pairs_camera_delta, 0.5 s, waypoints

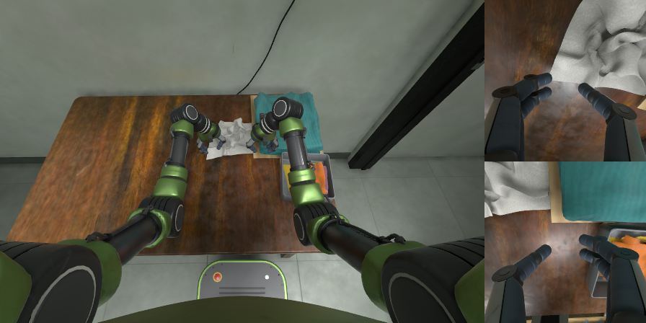R 80 -50 888, 4 45 89, 99 -12 2, 40, tips 0 -29 145, 12 28 147, -12 28 147. L -130 -57 954, -2 50 87, 97 -21 14, 38, tips 0 28 146, 12 -27 147, -12 -27 147. Base. Head 0 60. Camera 859, 0 -50 -87

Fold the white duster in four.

R: position x=-1 y=+0 z=+1 rotation rx=+0.0 ry=-0.3 rz=+0.1 grip=+1 thumb thumb_x=+0 thumb_y=+0 thumb_z=+0 index index_x=+0 index_y=+0 index_z=+0 middle middle_x=+0 middle_y=+0 middle_z=+0 | L: position x=+3 y=+20 z=+38 rotation rx=-0.2 ry=+2.4 rz=+4.6 thumb thumb_x=+0 thumb_y=+0 thumb_z=+0 index index_x=+0 index_y=+0 index_z=+0 middle middle_x=+0 middle_y=+0 middle_z=+0 | base forward=+0 left=+0 turn_left=+0.0 | head pan=+0.2 tilt=+0.0
